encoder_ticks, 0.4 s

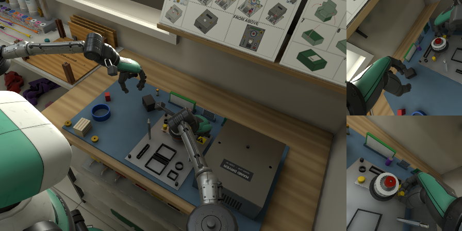R joints 111 21 -103 88 66 -62 66, 609 21 63, 0 0 -100, 98 19 0, 7, tips 15 33 125, 24 57 125, 6 53 126, -10 43 56, -22 42 51. L joints 145 73 -119 117 86 -65 35, 518 268 170, -1 -1 -100, -99 16 0, 34, tips 15 -22 124, 24 -71 125, 6 -72 126, -10 -40 66, -22 -39 59. Torso joints 187. Base. Camera 179 -357 811, 44 50 -75, 78 -62 4
3315,2282,879,3047,2798,1339,2795,7,15,33,125,24,57,125,6,53,126,-10,43,56,-22,42,51,3693,2884,691,3377,3025,1310,2449,34,15,-22,124,24,-71,125,6,-72,126,-10,-40,66,-22,-39,59,187,0,0,2048

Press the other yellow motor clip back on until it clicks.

3311,2282,877,3050,2791,1341,2800,0,16,46,121,22,51,124,6,47,123,-10,43,55,-22,42,51,3693,2884,691,3377,3025,1310,2449,34,15,-22,124,24,-71,125,6,-72,126,-10,-40,65,-21,-39,59,187,0,0,2048
